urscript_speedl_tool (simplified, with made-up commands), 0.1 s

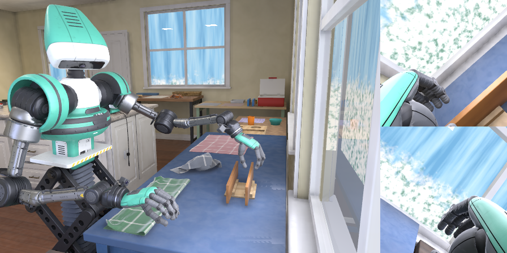R -69 409 726, 69 70 -18, 68 -71 -18, 31, tips 15 24 124, 21 70 125, 4 70 125, -13 71 122, -27 73 109. L 237 395 1095, 5 100 -3, -90 6 44, 32, tips 15 -24 124, 21 -70 125, 4 -71 125, -13 -71 121, -28 -73 109. Base. Camera 1329, -1 20 98, 100 3 0

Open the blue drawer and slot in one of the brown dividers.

right: speedl(in_tool([0.000, 0.000, 0.000, 0.00, 0.00, 0.00]), a=5)
right: rq_move(171)
right: set_thumb([0.000, 0.000, 0.000])
right: set_index([0.000, 0.000, 0.000])
right: set_middle([0.000, 0.000, 0.000])
right: set_ring([0.000, 0.000, 0.000])
right: set_little([0.000, 0.000, 0.000])
left: speedl(in_tool([-0.003, 0.003, 0.091, 0.00, 0.00, 0.00]), a=5)
left: rq_move(171)
left: set_thumb([0.000, 0.000, 0.000])
left: set_index([0.000, 0.000, 0.000])
left: set_middle([0.000, 0.000, 0.000])
left: set_ring([0.000, 0.000, 0.000])
left: set_little([0.000, 0.000, 0.000])
set_base([0.000, 0.000, 0.00])
